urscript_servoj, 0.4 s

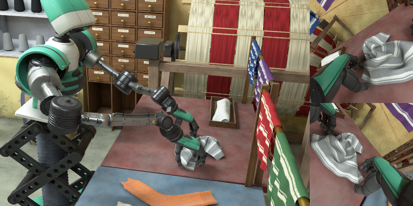R joints 83 60 -87 91 69 -40 18, 617 -265 823, 6 2 -100, 94 33 6, 56, tips 15 11 124, 21 82 125, 4 82 125, -13 83 122, -27 85 109. L joints 63 -1 -60 72 7 -89 69, 602 -62 822, 4 2 -100, -97 -25 -5, 56, tips 15 -11 124, 21 -82 126, 4 -82 125, -13 -82 122, -28 -85 110. Torso joints 211. Base. Camera 563 -1357 1513, -7 92 -39, 100 9 3
servoj([1.4488, 1.0459, -1.5150, 1.5805, 1.2127, -0.6961, 0.3222]) # right
rq_move(107) # right
set_thumb([0.015, 0.011, 0.124]) # right
set_index([0.021, 0.082, 0.125]) # right
set_middle([0.004, 0.082, 0.125]) # right
set_ring([-0.013, 0.083, 0.122]) # right
set_little([-0.027, 0.085, 0.109]) # right
servoj([1.1003, -0.0259, -1.0511, 1.2561, 0.1236, -1.5583, 1.2025]) # left
rq_move(106) # left
set_thumb([0.015, -0.011, 0.124]) # left
set_index([0.021, -0.082, 0.126]) # left
set_middle([0.004, -0.082, 0.125]) # left
set_ring([-0.013, -0.082, 0.122]) # left
set_little([-0.028, -0.085, 0.110]) # left
set_torso([0.211])
set_base([0.000, 0.000, 0.0000])

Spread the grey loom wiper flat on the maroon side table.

servoj([1.4311, 1.0332, -1.5184, 1.5606, 1.2046, -0.6762, 0.3203]) # right
servoj([1.0890, -0.0287, -1.0567, 1.2375, 0.1153, -1.5359, 1.2082]) # left
set_ring([-0.013, -0.083, 0.122]) # left
set_base([0.000, 0.000, 0.0001])
